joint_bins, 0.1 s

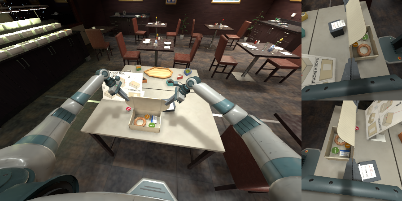R joints 57 26 -58 86 77 -76 -39, 676 -42 996, 6 52 -85, 100 -7 3, 1. L joints 48 38 -35 78 81 -91 -66, 680 273 996, 3 -51 -86, -100 -2 -2, 1. Torso joints 852. Base. Camera 137 12 1578, 69 9 -72, 13 -99 0

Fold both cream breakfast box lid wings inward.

126 130 128 136 121 130 144 0 124 131 130 137 125 132 142 1 128 128 128 128
